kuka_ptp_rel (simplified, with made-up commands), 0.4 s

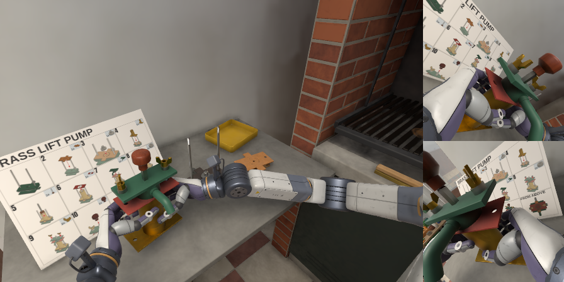R joints 50 15 -58 97 -140 36 -90, 568 169 126, -9 94 -34, 100 9 0, 52, tips 14 13 124, 20 80 126, 3 80 126, -13 76 122, -28 76 109. L joints 12 36 0 114 80 -42 54, 567 190 164, 21 -97 -10, -98 -21 -1, 51, tips 15 -13 124, 20 -79 125, 3 -79 126, -14 -78 122, -28 -73 109. Torso joints 586. Base. Camera 156 277 592, 68 -48 -55, -59 -81 -3

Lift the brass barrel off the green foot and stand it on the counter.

R: PTP_REL {A1 -3.46, A2 0.14, A3 -1.87, A4 -3.35, A5 -1.22, A6 -5.64, A7 -2.20}
R: GRIP(37.3)
L: PTP_REL {A1 -3.89, A2 -2.36, A3 -0.50, A4 -3.54, A5 4.56, A6 2.47, A7 -10.14}
L: GRIP(36.1)
